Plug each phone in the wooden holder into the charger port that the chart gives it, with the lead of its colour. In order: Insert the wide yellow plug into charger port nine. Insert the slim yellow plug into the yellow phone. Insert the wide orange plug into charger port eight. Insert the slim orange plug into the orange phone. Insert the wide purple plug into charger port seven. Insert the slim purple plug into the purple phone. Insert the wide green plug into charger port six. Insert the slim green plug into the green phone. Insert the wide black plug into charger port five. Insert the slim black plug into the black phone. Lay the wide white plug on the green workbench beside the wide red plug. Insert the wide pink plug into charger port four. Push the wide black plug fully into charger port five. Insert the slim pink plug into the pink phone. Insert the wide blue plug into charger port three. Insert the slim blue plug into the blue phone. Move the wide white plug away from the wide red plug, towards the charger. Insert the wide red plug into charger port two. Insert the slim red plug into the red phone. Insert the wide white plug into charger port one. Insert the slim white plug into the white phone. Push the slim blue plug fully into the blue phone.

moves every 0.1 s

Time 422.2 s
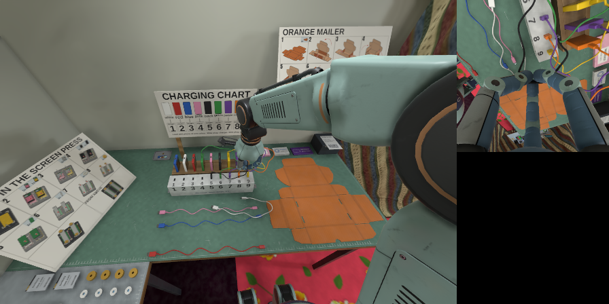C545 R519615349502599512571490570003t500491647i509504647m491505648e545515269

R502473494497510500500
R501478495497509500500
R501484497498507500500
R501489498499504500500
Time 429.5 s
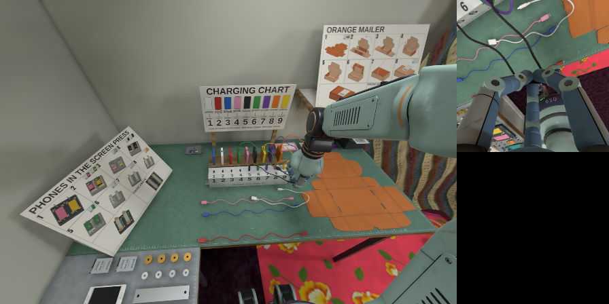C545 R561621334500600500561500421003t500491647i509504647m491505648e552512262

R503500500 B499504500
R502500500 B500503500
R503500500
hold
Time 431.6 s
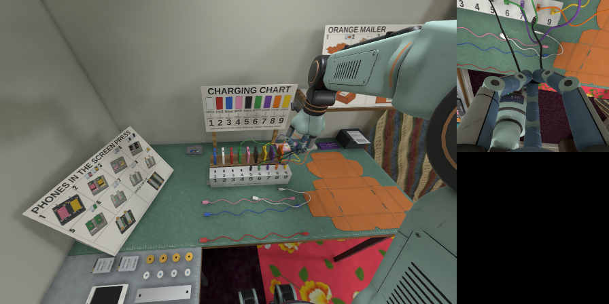C545 R561598353500600500596500471003t500490647i508503647m491504648e553514269

R500490502500494500500
R500494501500497500500
R501497500
hold
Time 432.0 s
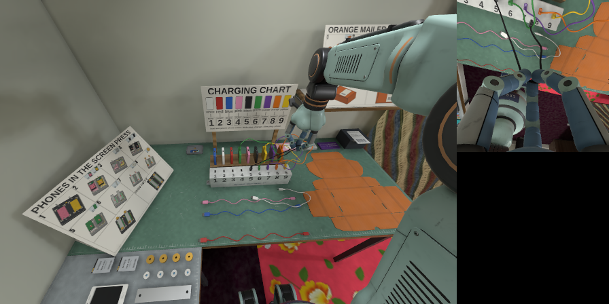C545 R560595355500600500598500479003t500489648i507503647m491504648e553515270

hold
hold
hold
hold
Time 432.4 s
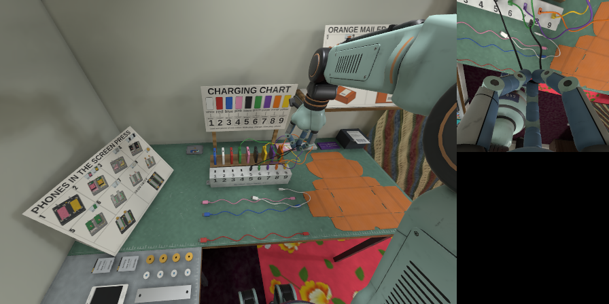C545 R561595355500600500598500479003t500489648i507503647m491504648e553515270

hold
hold
hold
hold
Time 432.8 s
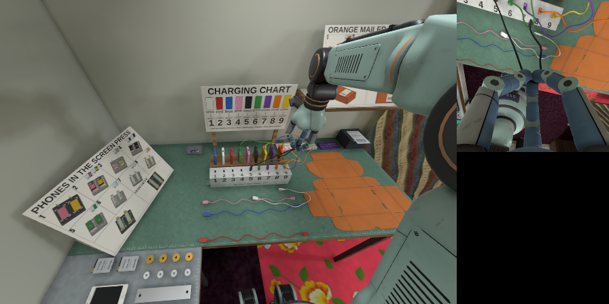C545 R561595354500600500598500478003t500489648i507503647m491504648e553515270

hold
hold
hold
R496498504500498500500
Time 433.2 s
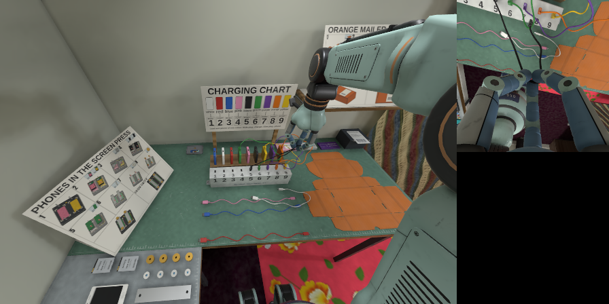C545 R561595355500600500598500479003t500489648i507503647m491504648e553515270

R490497508500496500500
R485496513500491500500
R481496516500487500500
R479495517500485500500
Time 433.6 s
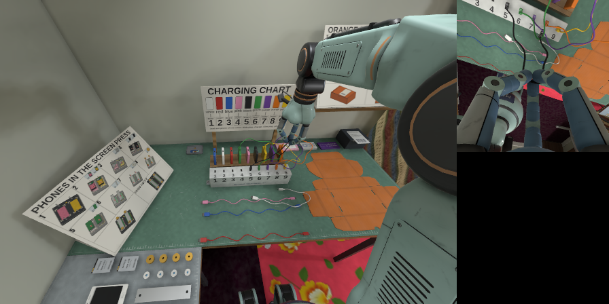C545 R553593361500600500600500494003t500490647i508503647m491505648e552516274

R479494517500484500500
R479492515500484500500
R478491513500485500500
R478490512500485500500
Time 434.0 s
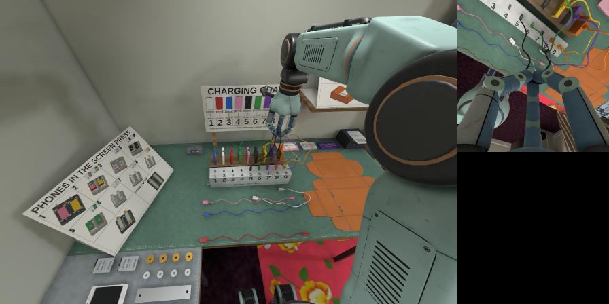C545 R544590367501600500599499517003t500490647i508504647m491505648e550519280

R478490512500485500500
R480492511500487500500
R485493509500490501500
R489495506500492501500
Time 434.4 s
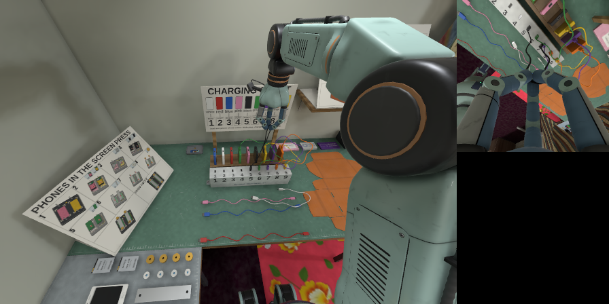C545 R536586372500600500594500535003t500490647i508504647m491505648e547522285

R493496504500495500500
R496498502500497500500
hold
hold
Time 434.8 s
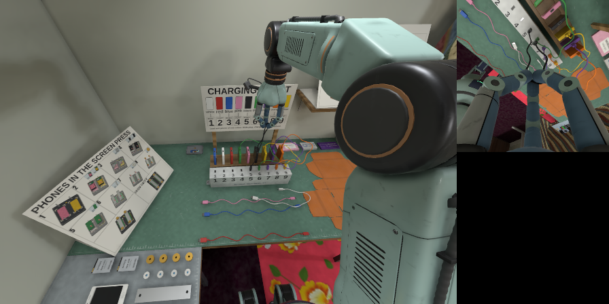C545 R535585372500600500592500539003t500490647i508504647m491505648e546523286

hold
hold
hold
R501500500
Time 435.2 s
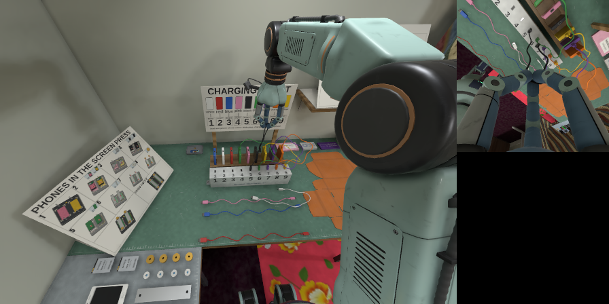C545 R535585372500600500592500539003t500490647i508504647m491505648e546523286

hold
hold
hold
hold
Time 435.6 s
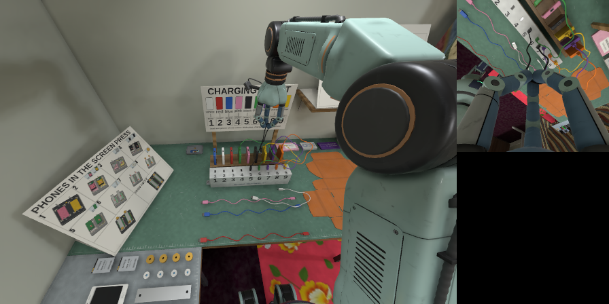C545 R535585372500600500592500539003t500490647i508504647m491505648e546523286

hold
hold
hold
hold
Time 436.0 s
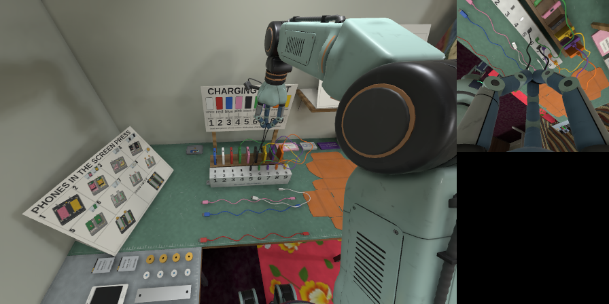C545 R535585372500600500592500539003t500490647i508504647m491505648e546523286

hold
hold
R501502492
R503505484
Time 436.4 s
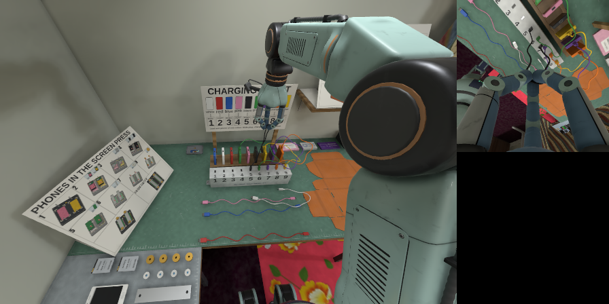C545 R535586370500600500592500539003t500490647i508504647m491505648e547522285

R505508476
R506510471
R510512470
R514514472500500499500
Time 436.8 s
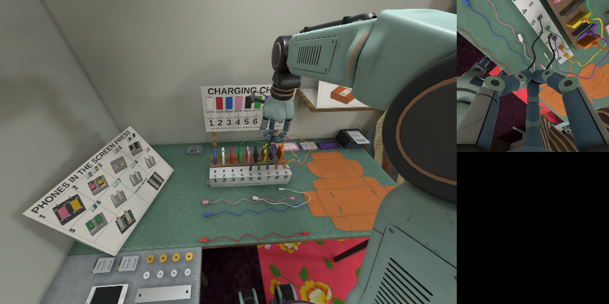C545 R538590360500600500592500539003t500490647i508504647m491505648e548516274

R519515477498499495500
R522516481495499491500
R522518485494499490500
R524519487493498489500
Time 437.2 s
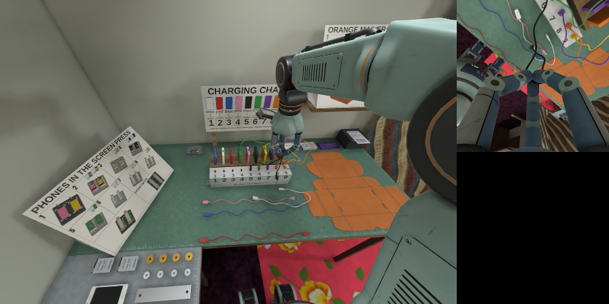C545 R549599350512599494591491540003t500490647i508504647m491505648e549515270

R525519489493498488500
R525521491494498488500
R524522495494498489500
R524523497494498489500
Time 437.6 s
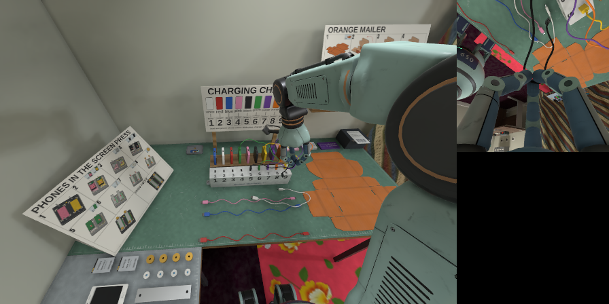C545 R560608346529594485587480545003t500490647i508504647m491505648e549516274

R524523500494498489500
R523523502494498489500
R520521503494499491500
R516517503496499492500
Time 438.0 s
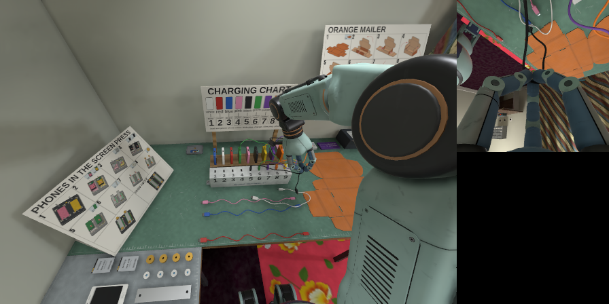C545 R570617347542588477583472549003t500490647i508504647m491505648e549521283

R512512502497499494500
R508508500498499496500
R504504500
hold
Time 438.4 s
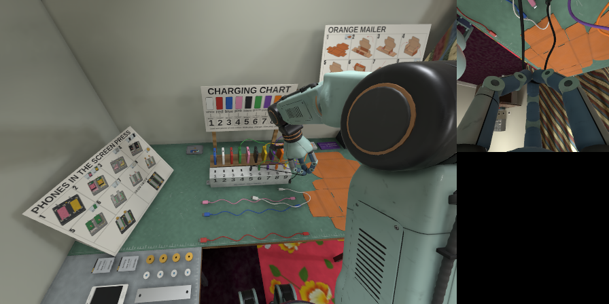C545 R573620347547585476581470550003t500490647i508504647m491505648e549523287

hold
hold
Rt500499500i501501500m499501500
hold
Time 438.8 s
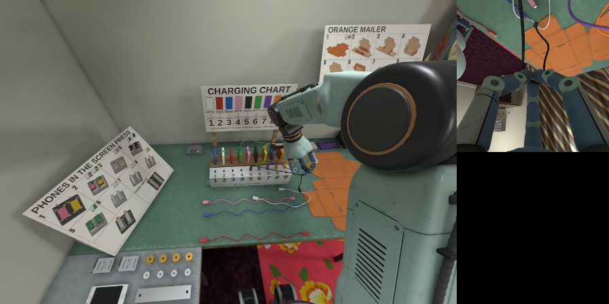C545 R573620347547585476581469550004t500490647i508504647m490506648e549523287

hold
Rt500499500m499501500
Rt500499500i501501500
Rm499500500
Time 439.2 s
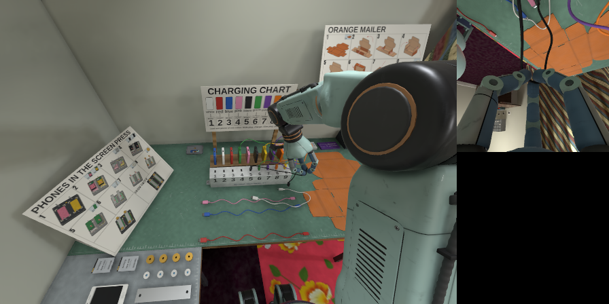C545 R573620347547585476581469550006t500489647i509504647m489507648e549523287

hold
Ri501501500
hold
Ri501501500
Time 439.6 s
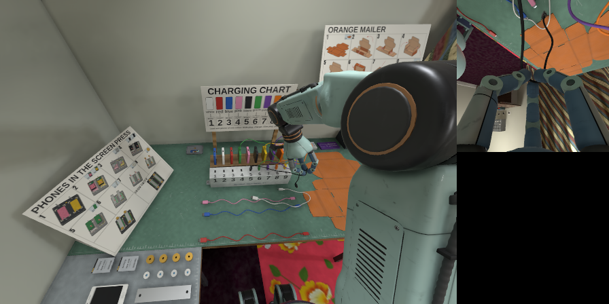C545 R573620347547585476581469550007t500488647i509505647m489507648e549523287

hold
hold
Ri500501500
hold
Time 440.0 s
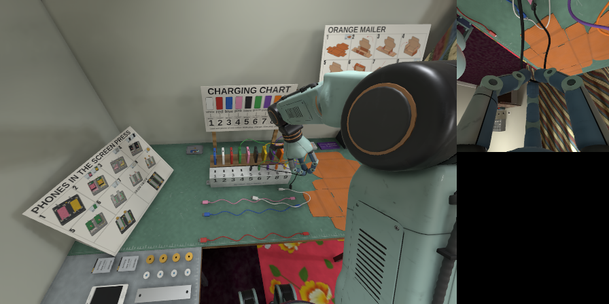C545 R573620347547585476581469550008t500488647i510505647m489507648e549523287

hold
hold
hold
hold
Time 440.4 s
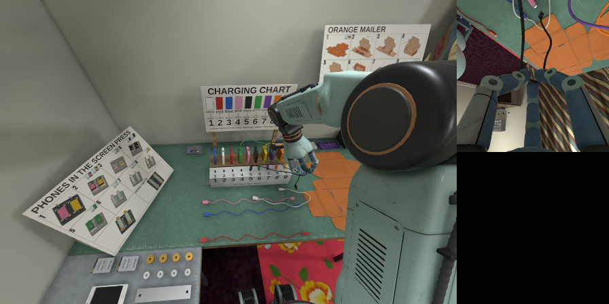C545 R573620347547585476581469550008t500488647i510505647m489507648e549523287

hold
hold
hold
hold
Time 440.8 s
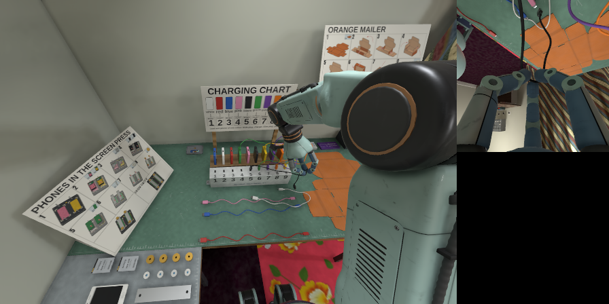C545 R573620347547585476581469550008t500488647i510505647m489507648e549523287

hold
hold
hold
hold
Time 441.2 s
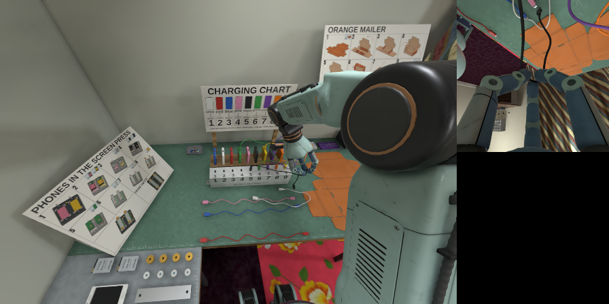C545 R573620347547585476581469550008t500488647i510505647m488507648e549523287

hold
hold
hold
Rm503498498
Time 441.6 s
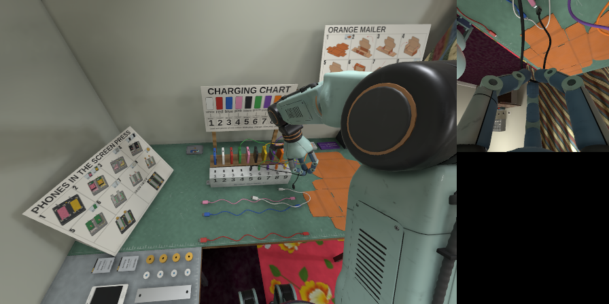C545 R573620347547585476581469550008t500488647i510505647m488507648e549523287

hold
Rm503499499
hold
hold
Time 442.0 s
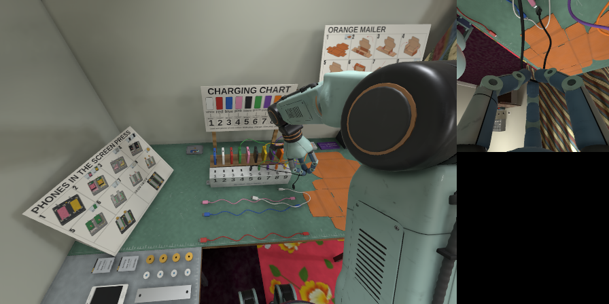C545 R573620347547585476581469550007t500488647i510505647m490506647e549523287

hold
hold
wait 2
R501500500492492502500
R501501500485483505500
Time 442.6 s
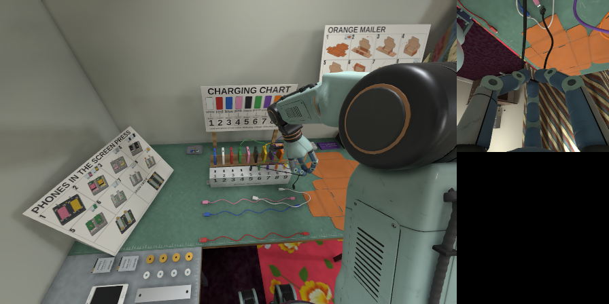C545 R573620347547584473577476559007t500488647i510506647m490506647e549524288

R502502501482480506500
R502501500481480506500
R502500500482480506500
R502501499482480506500
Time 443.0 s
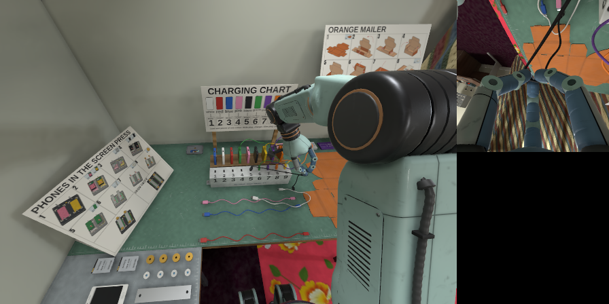C545 R574620347548581466556501583007t500489647i510506647m490506647e548527292

R502501499482480506500
R503502499483481505500
R508503499490488503500t500499500
R514505499
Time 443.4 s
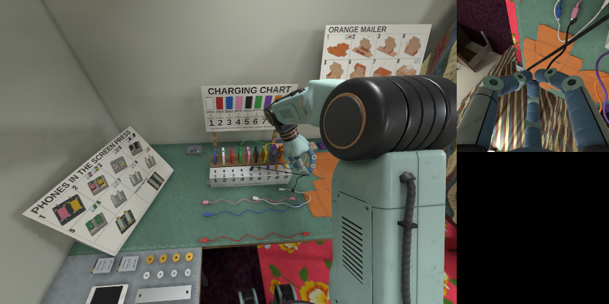C545 R576622347551577462537521591005t500491646i510506647m491506647e548530296

R517507500499499499500
R517508501
R514507502
R514507501501499500500
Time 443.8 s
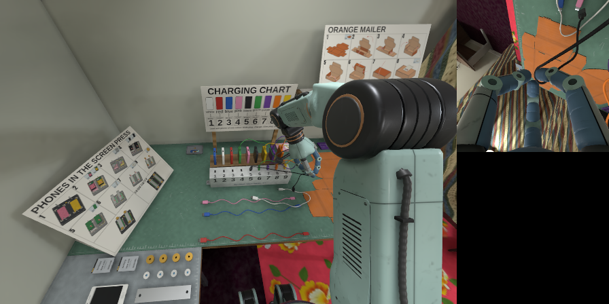C545 R582625348552576461536521591008t500489647i512506647m491506647e550531298

R515507501
R515507501501500499500
R514507502
R513507502
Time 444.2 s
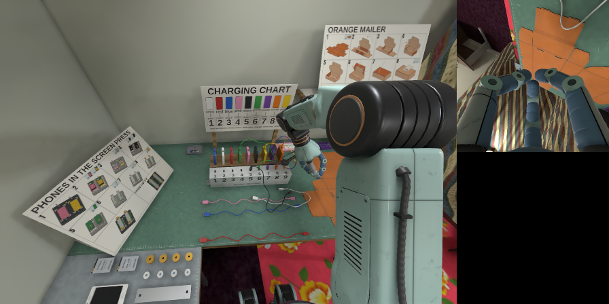C545 R589628348552576462536520591006t500489647i510506647m491505647e552532299

R508504501
hold
hold
hold
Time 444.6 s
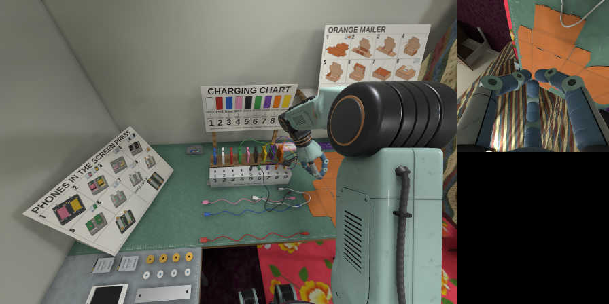C545 R590629348552576462536520591006t500489647i510506647m491505647e553533300

R494507501503500503500
R488515502506499507500
R482521502509499513500
R479524502512499519500
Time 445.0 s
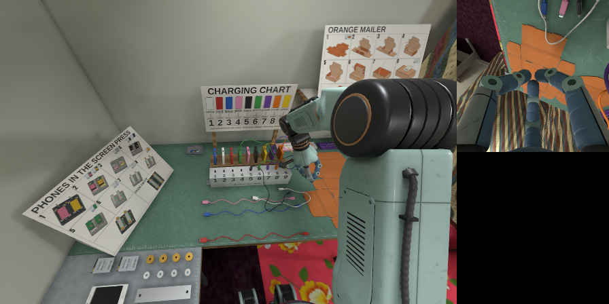C545 R584636349541586471533516593006t500489647i510506647m492505647e553531298

R479526502514498521500
R479527503515498521500
R481529502515499521500
R484530502514499521500
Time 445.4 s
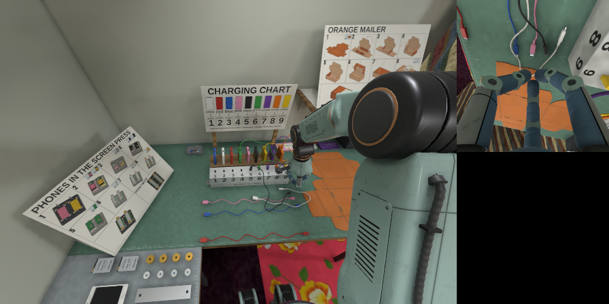C545 R574649351513599492528504596006t500489647i510506647m492505647e556528293

R489528501513498518500
R493524501510499514500
R495519501506500508500
R496515501
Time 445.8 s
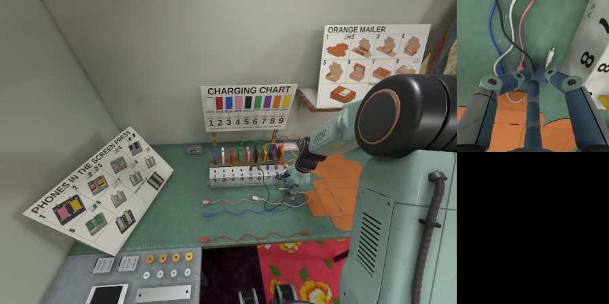C545 R570658352497600504527497596006t500489647i510506647m492505647e559529295

R497509500
hold
hold
hold
Rt500495500i503502500m497501500
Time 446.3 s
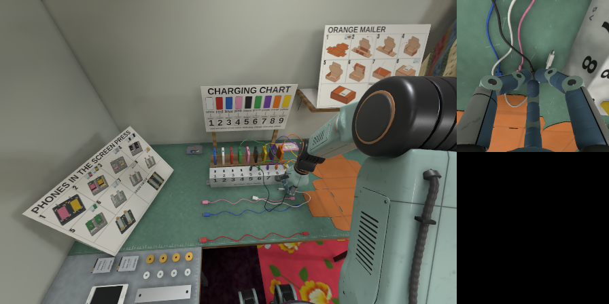C545 R570660352496600504527497596006t500489647i510506647m492505647e560530296

hold
Rt500495500i503502500
Ri503502500m497502500
Ri503502500m497502500
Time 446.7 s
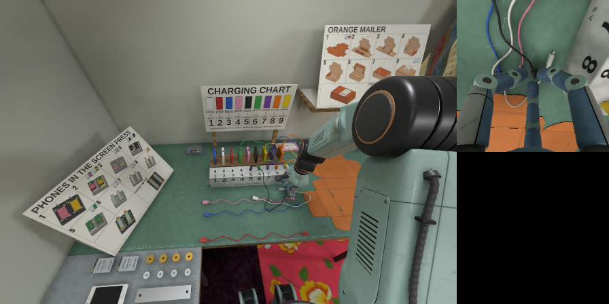C545 R570660352496600504527497596014t500483647i513508647m489507647e560530296

Ri503502500m497502500
Ri503502500m497501500
Ri504502500
Ri504502500
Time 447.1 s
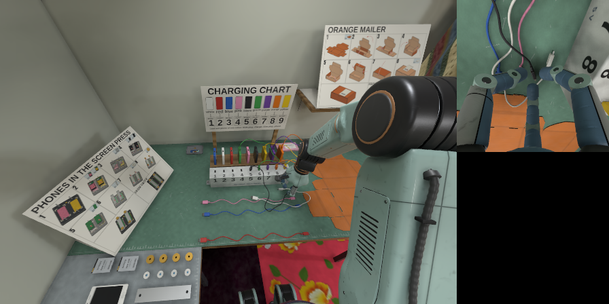C545 R570660352496600504527497596019t500483647i516510647m486508647e560530296

hold
hold
hold
Rt500504501i504502500m503499500
hold
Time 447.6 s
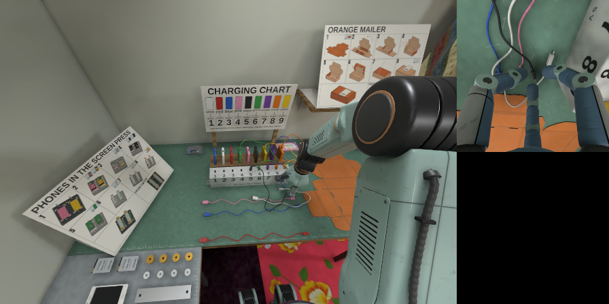C545 R570660352496600504527497596021t500484647i521512647m486508647e560530296

Rt500504500
Rt500505499m503498500
Rm503498500
Rm503498500
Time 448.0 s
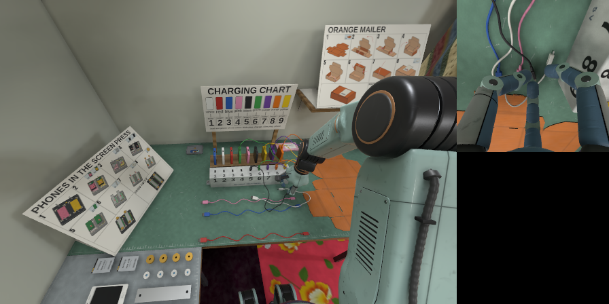C545 R570660352496600504527497596017t500489647i523513647m489506647e560530296

Rm503498500
Rm502499500
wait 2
Ri496498500
hold
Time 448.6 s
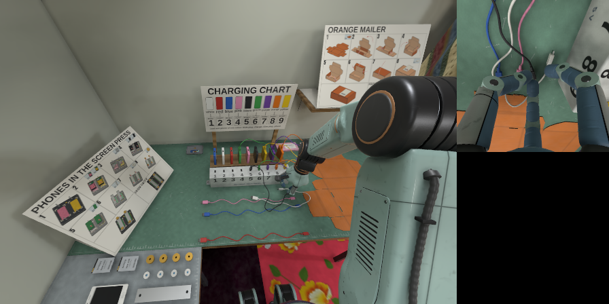C545 R570660352496600504527497596014t500490646i523513647m491505647e560530296

Ri497498500
hold
hold
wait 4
R506507501500509498500
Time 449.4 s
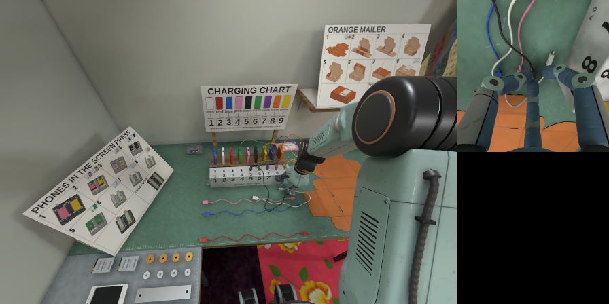C545 R570660352497600504528497596012t500490646i520511647m492505647e560530296

R512513501499517496500
R512513501499518496500
R510511501500515496500
R505512501500510497500
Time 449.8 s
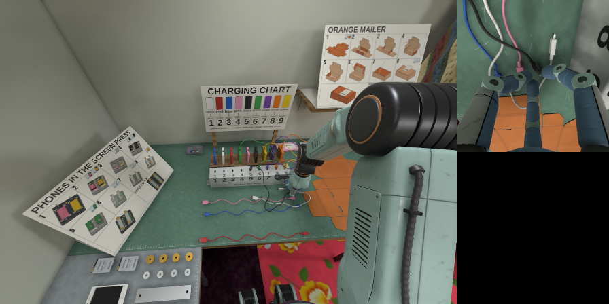C545 R575666352504600503551495586012t500490646i520511647m492505647e561533300

R501513500500505499500
R500511500500502499500
R500508500
R499505499500500500500
